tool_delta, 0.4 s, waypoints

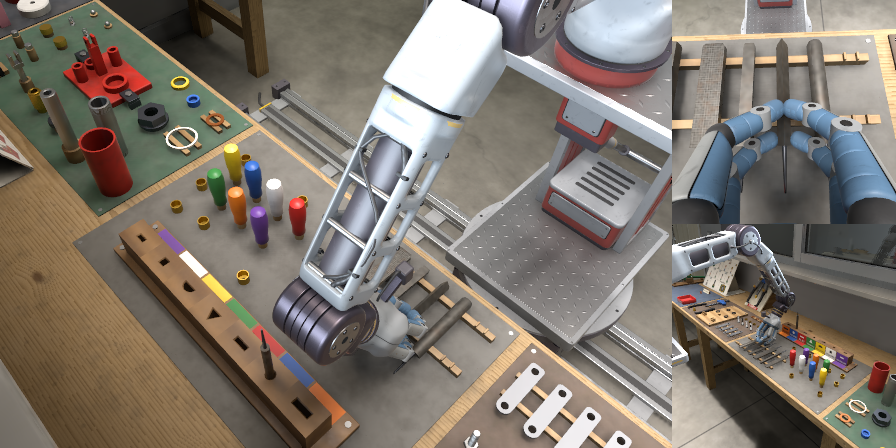R 96 760 428, 45 79 42, 69 0 -73, 0, tips 18 -6 146, 18 7 146, -18 14 146, -18 -14 146. Camera 786, 0 78 63, 100 0 0

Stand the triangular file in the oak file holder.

R542498477500445502500t500502499i500497499m500496499r500504499
